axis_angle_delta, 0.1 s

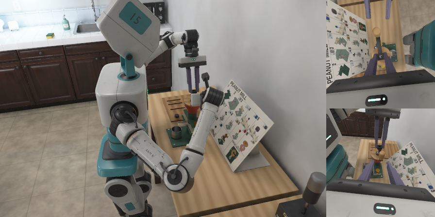R 388 -79 312, 3 82 -57, 100 -3 0, 50. L 378 59 293, 4 -31 -95, -99 -16 1, 25. Base. Camera 171 -1033 924, 4 83 -56, 100 -7 -3

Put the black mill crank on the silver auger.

right position: 0.0 0.0 0.0
left position: -0.1 0.1 -0.2; rotation: -0.46 -0.69 0.56 0.5; gripper: 0.0
